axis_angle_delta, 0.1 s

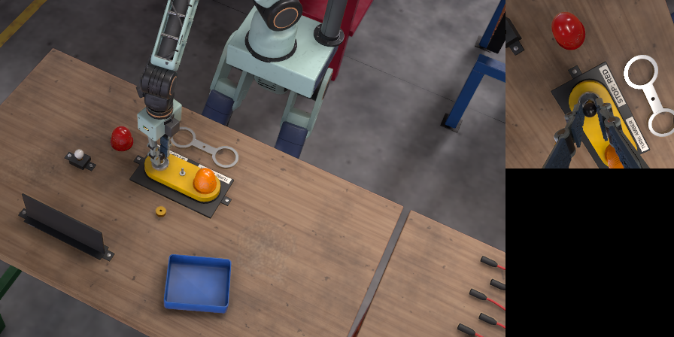R 501 -99 77, 0 0 -100, -97 25 0, 22. Camera 1472 436 1646, -55 -16 -82, -42 90 10

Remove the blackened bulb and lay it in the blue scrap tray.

position: 0.0 0.0 0.2; rotation: 0.00 0.00 1.00 4.0; gripper: 2.0
